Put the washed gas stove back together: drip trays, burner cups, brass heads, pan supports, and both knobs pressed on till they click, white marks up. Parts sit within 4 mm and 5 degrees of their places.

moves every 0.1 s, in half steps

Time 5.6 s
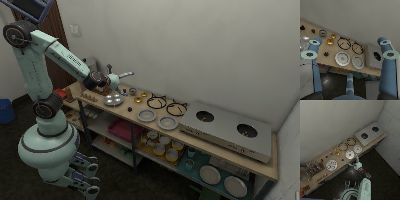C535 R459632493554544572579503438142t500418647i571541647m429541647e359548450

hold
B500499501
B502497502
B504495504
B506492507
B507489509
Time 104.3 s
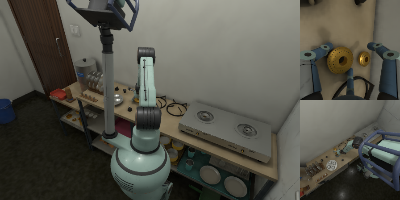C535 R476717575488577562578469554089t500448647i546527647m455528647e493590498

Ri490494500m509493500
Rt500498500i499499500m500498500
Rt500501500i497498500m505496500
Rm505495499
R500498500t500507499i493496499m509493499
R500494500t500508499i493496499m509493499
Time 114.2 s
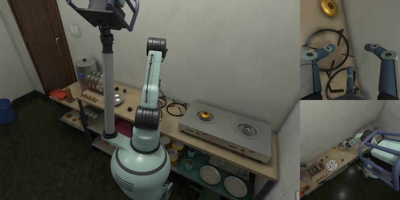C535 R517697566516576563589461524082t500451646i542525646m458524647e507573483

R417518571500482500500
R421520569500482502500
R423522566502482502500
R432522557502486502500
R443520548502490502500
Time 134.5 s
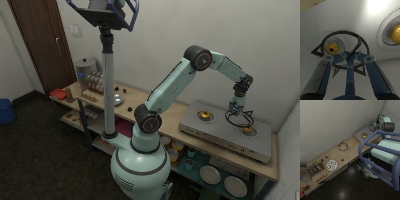C535 R639673463513599501477502597000t500491645i504504645m495504645e555573444

R576512440502494498500
R550536461
R522556482502498498500
R506550495
R500536500
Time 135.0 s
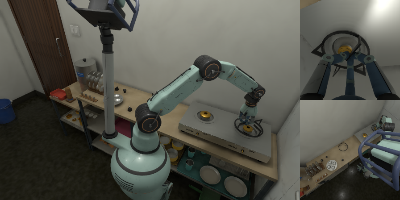C535 R651684454513599503474500596000t500491645i504504645m495504645e566582441

R500518502
hold
hold
R498496500
hold
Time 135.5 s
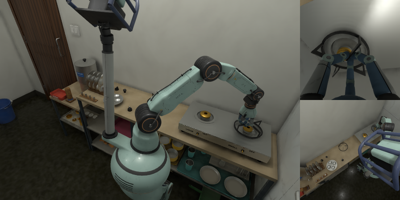C535 R651686454513599503474500596000t500491645i504504645m495504645e566583441

hold
hold
R498498500498500500500
R498498500496500500500
R498502500
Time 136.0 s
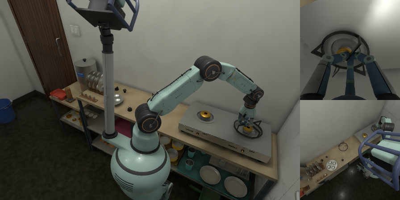C535 R650686454513599502474502596000t500491645i504504645m495504645e566583441

R498508500
R498512500
R500512500
R500510500
R500508500
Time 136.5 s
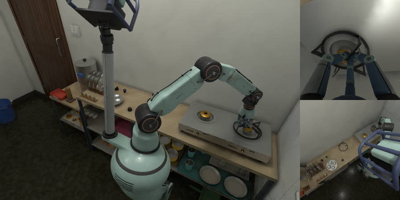C535 R650689454513599502474502596000t500491645i504504645m495504645e567584442

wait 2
R500500500
hold
R500502500t500526483i471481472m529482473
Rt500509495i488493492m511493492
Rt500499500i501500500m499500500
Rt500497500i503501500m498501500
Rt500496500i504502500m497502500
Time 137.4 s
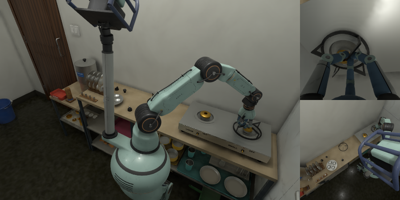C535 R650690454513599502474502596004t500488646i506506646m492506645e567584442

Rt500490500i509504500m492504500
Rt500490501i511504501m491504501
Rt500495501
Ri505501501
hold
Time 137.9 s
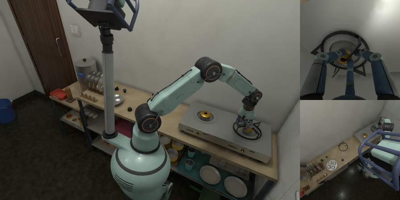C535 R650690454513599502474502596024t500480647i517510646m483510646e567584442

hold
hold
R498476500
R492456505498498500500t500497500i503502500m497501500
R466456524497490494500
R439470547499482488500
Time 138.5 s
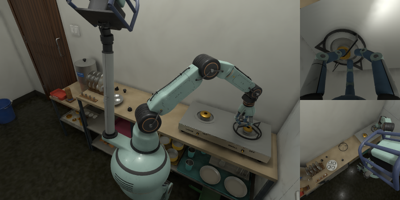C535 R647683456514599501471503596028t500478647i519511646m481511646e563579442

R420482561501476486500
R414494565501474486500
R412500566501472486500
R410500566501470488500
R410500566501468488500
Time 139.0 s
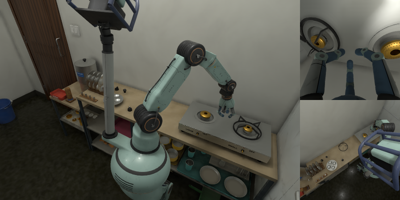C535 R625681473527596507449509585030t500477647i520512647m480511646e544565447

R410500566501468488500
R409500568503466490500
R410500566503466490500
R410500566503466492500
R412500566503466494500
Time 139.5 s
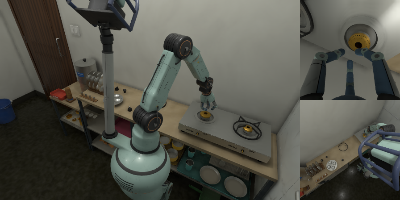C535 R601681492534592518426515566030t500477647i520512647m480511646e529559449

R413500568502464496500
R411500568500464498500
R413500568498464500500
R413500570496464502500
R411502570493464507500
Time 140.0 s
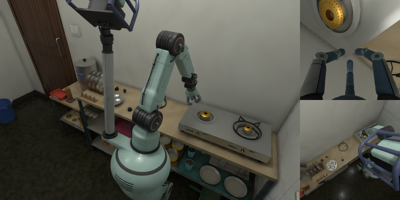C535 R577681510528592527409517537030t500477647i520512647m480511646e521557452

R409502570489462509500
R413506570485464510500
R413512570483464510500
R413518570483462510500
R415522569483464510500
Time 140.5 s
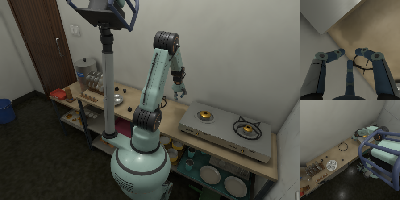C535 R553683528512597521401512502030t500477647i520512647m480511646e518560461

R415526567483466508500
R415530567485466508500
R417534567485466508500
R420536563485468506500
R431534553486474503500
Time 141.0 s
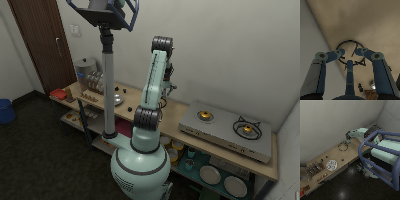C535 R530692546502600507405504470030t500477647i520512647m480511646e514571479

R442530544488478503500
R459520532492484503500
R472514521496490500500
R487506509498496500500
hold
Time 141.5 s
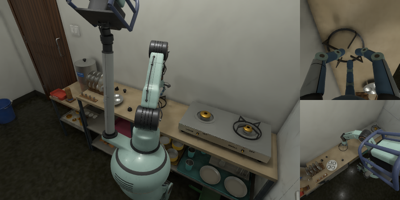C535 R520697554500600500410500457030t500477647i520512647m480511646e511578487

hold
R502500500
hold
hold
R502520500
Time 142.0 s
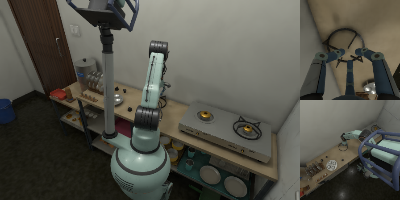C535 R520697554500600500410500457030t500477647i520512647m480511646e511578487

R504540500500498500500
R506552497498498500500
R504556498
R502546500
R500530500
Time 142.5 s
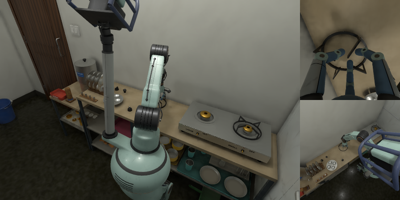C535 R521710553500600499410499457030t500477647i520512647m480511646e512585493

R500516498
hold
hold
Rt500505500i496498500m504498500
hold
Rt500505500i496498500m504498500
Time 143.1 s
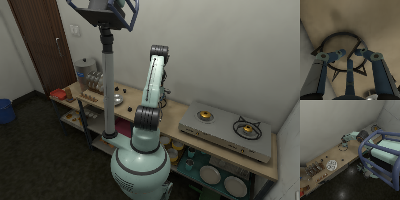C535 R521711553500600499410499457024t500480647i518510647m483510646e513586494

Rt500505500i496497500m504498500
Rt500505500i496497500m504498500
Rt500505500i496497500m504498500
Rt500505500i495498500m504497500
Rt500505500i495497500m504497500
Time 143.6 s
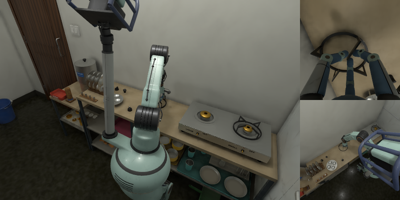C535 R521711553500600499410499457012t500488647i513507647m488508647e513586494

Rt500505500i499500500m504497500
Rt500501500m505497500
Rt500500499i501500499m506496499
Rm506495499
Rt500509496i491494495m510493494
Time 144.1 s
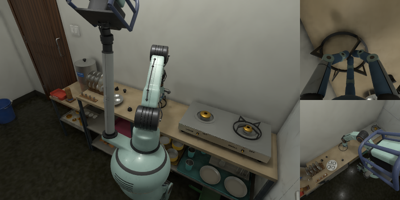C535 R521711553500600499410499457008t500489647i512507647m492506648e513586494

Rt500523487i474485482m525484479
Rt500534476i464479466m535478461
Rt500535472i465478463m536476457
R500498500502500500500i465478462m535476458
R500492500508500501500m535477458
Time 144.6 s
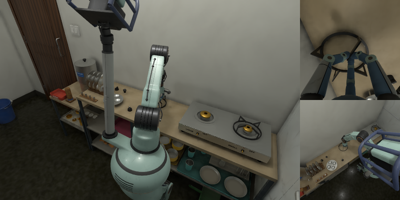C535 R521711553500600500410500457000t500492646i506505644m496505645e513586494

R500486498517500504500i466478463
R502478496521500504500
R502472496518500502500
R500470498510500503500
R500472500
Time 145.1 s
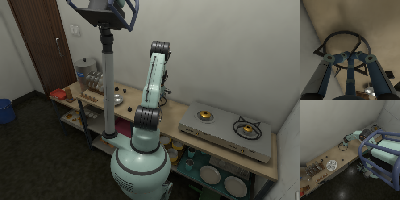C535 R521705553497599514410503457000t500492646i506505644m496505645e513579487

R500482500
hold
hold
hold
R504476498500502500500
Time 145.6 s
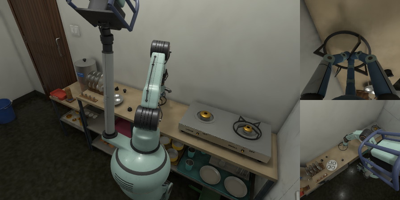C535 R521703553497599513410503457000t500492646i506505644m496505645e513577486

R511452491500508500500
R533442470500522500500
R555442448500536502500
R568442439500546502500
R572444436500550500500
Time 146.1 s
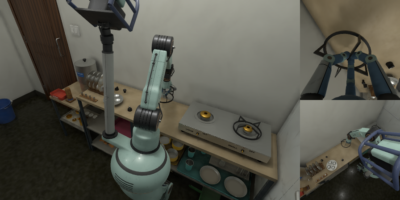C535 R534688541501599514401503486000t500492646i506505644m496505645e515567474

R573452432498554500500
R577458430498556500500
R579468429500558498500
R583478427500562498500
R581484427500560498500
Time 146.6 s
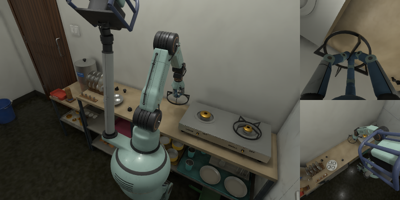C535 R555679522508599511408503539000t500492646i506505644m496505645e518559459

R579486429500560498500
R579486429500560498500
R579486429500560498500
R581484427500562498500
R579486429500562496500
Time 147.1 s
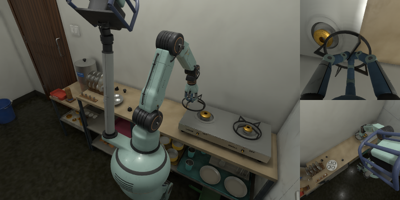C535 R576675502514599505444504583000t500492646i506505644m496505645e521557452

R577492432499560494500
R575500434502558496500
R557526452502542496500
R533550472500524496500
R513552489498512498500
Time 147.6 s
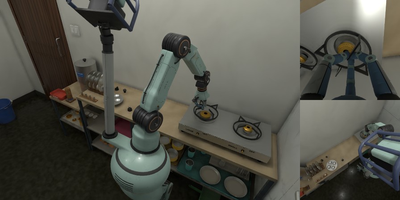C535 R591682489517598499479505598000t500492646i506505644m496505645e528559452

R504536498
R500518500
hold
hold
hold
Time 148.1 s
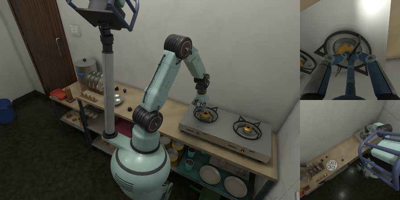C535 R591685489517598498480505598000t500492646i506505644m496505645e531561454

hold
hold
hold
R500498498498500498500
R500500498496502500500
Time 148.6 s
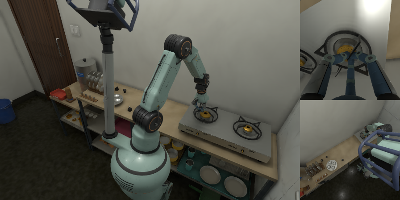C535 R591685489518598497480507598000t500492646i506505644m496505645e531561454

R500504500
R500508500
R500510500
R500512500
R500512500
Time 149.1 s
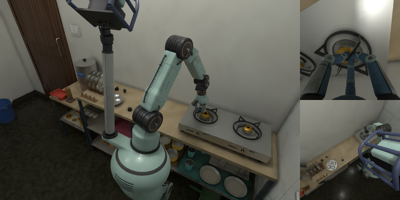C535 R591688489517598496481507598000t500492646i506505644m496505645e533563455

R500510498
hold
R498500500
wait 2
R500502500t500527481i472483475m529480471
Rt500510495i489493493m511492492
Rt500499500i501500500m499500500
Rt500497500i503501500m498501500
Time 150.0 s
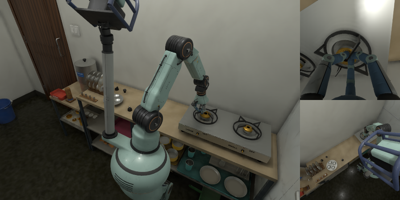C535 R591689489517598496481507598003t500490647i507506644m495507646e533563456

Rt500496500i504502500m497502500
Rt500490499i507503501m490504500
Rt500490500i507503502m488504500
Rt500494500i506502502m490502500
Rm495501501
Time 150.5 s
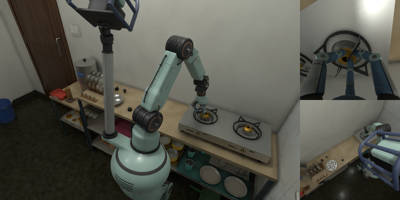C535 R591689489517598496481507598023t500479646i515509646m483510646e533563456

Ri503501501m499500501
hold
hold
R498478500
R490458503502502500500t500495500i505502500m496502500
R459464512510514497500
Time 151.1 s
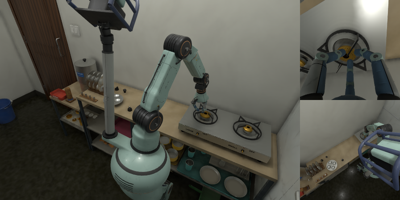C535 R589684489518598498483506598028t500477646i519511646m481511647e531561454

R426480526518524496500
R405496532524530497500t500499500
R399508535528532501500
R399514535529532505500
R399514535527532507500
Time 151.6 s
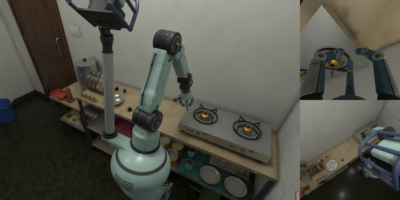C535 R564684499520597514512483598034t500475646i522512647m479512647e518555449

R397514535523532512500
R395516537522530516500
R397516537518528518500
R394516539514530521500
R394516539508528523500
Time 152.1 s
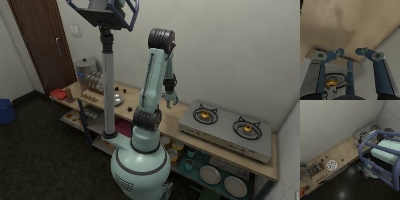C535 R536688509513596525542472586034t500475646i522512647m479512647e512554450

R394516539505528524500
R396516539500528522500
R396516539496528521500
R394516539492528521500
R394516539490528519500
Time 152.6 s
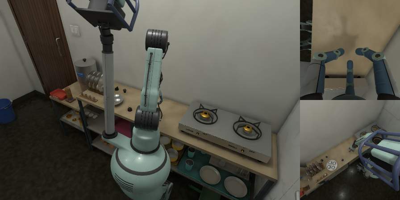C535 R508692519502598520568484572034t500475646i522512647m479512647e507557459

R396516539490530515500
R398516539489532513500
R394518541487532511500
R396518539487532507500
R397522537486534505500
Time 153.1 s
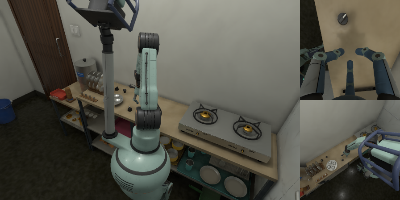C535 R480696530499600509587497549034t500475646i522512647m479512647e496563472

R401524537488536503500
R417522531490532501500
R430520525492526501500
R450518519494518501500
R469512513496512500500
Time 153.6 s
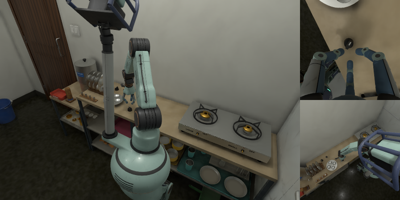C535 R461702537500600500596500526034t500475646i522512647m479512647e485573483

R486506505498506500500
R496502502500502500500
hold
hold
R502520500500498500500
R504540500500496500500
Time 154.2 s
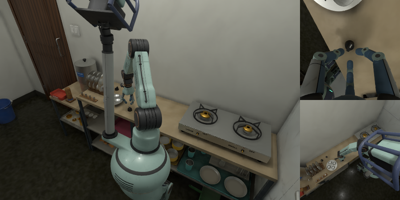C535 R460704537500600500597500525034t500475646i522512647m479512647e483575485

R504552500500496500500
R504552500500496500500
R502542500
R500532498
R500516498
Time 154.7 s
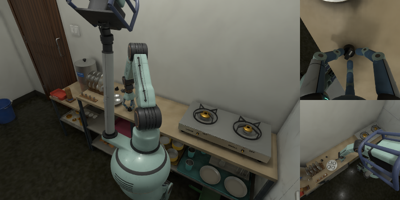C535 R461716537500600500596500528034t500475646i522512647m479512647e482582491

R500504500
hold
Rt500505500i496498500m505497500
hold
Rt500505500i496498500m505497500
Rt500505500i496498500m505497500
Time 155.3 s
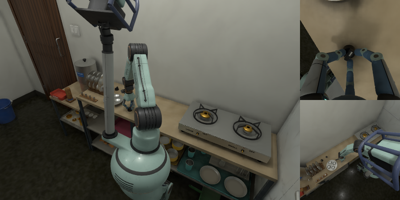C535 R461717537500600500596500528025t500480646i518510647m483510647e482583491

Rt500505500i496498500m505497500
Rt500505500i496498500m505497499
Rt500499500i495497500m506497499
Rt500499500i495497500m501499500
Ri495497499m500499499
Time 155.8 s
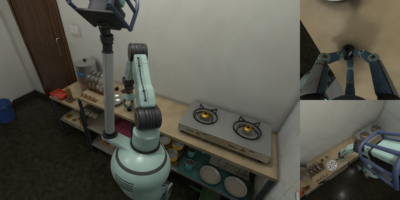C535 R461717537500600500596500528016t500482647i513508647m488508647e482583491

Ri495496499
Ri495496499
Ri495497500
Rt500502499i498499499m501499500
Rt500509496i492495494m508495496
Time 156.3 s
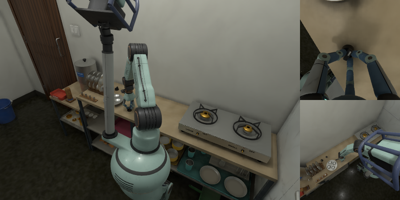C535 R461717537500600500596500528014t500481647i509506648m487507646e482583491

Rt500514493i485490489m515491491
Rt500518491i481487485m519489487
R500496500i484487488m514490490
R500492500i486488489m512491491
R500484500i486487490m512490492
